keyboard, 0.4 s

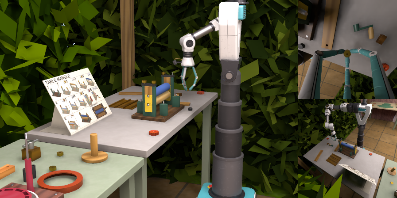R 238 552 2546, 0 100 0, 48 0 88, 19, tips 0 -17 198, 14 8 199, -14 8 199. Base. Camera 634, 0 24 97, 100 1 0

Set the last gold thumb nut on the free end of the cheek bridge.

> a35 r62 s52 q4 x15
